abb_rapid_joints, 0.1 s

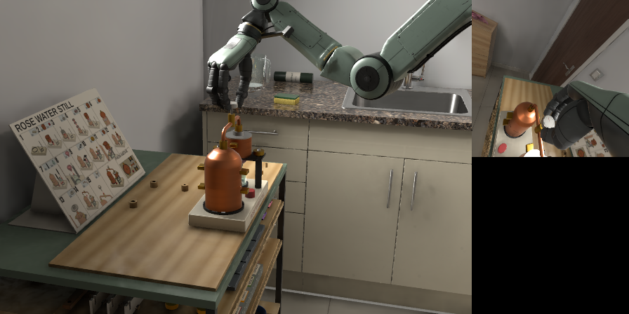R joints 24 36 85 39 -107 -61, 671 -119 1158, 0 3 -100, 60 80 2, 24, tips 19 34 149, 31 77 150, 9 78 150, -14 52 67. Torso joints 838. Base. Camera 319 1228 1504, 23 -91 -33, -97 -25 1
MoveAbsJ [23.8,35.7,84.8,39.3,-106.7,-60.6], vmax, fine, tool0;
g_MoveTo 23.8;
Set_thumb [19.2,34.3,148.6];
Set_index [30.8,76.9,150.5];
Set_middle [8.7,77.5,149.6];
Set_ring [-13.5,51.9,67.1];
Set_torso [837.6];
Set_base [0.0,0.0,0.0];

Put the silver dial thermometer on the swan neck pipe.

MoveAbsJ [23.8,35.4,84.4,39.2,-106.1,-61.1], vmax, fine, tool0;
g_MoveTo 8.7;
Set_thumb [21.1,47.3,145.6];
Set_index [29.3,67.9,148.1];
Set_middle [8.7,73.2,148.2];
Set_ring [-13.5,51.8,67.4];
Set_base [0.1,0.0,0.0];
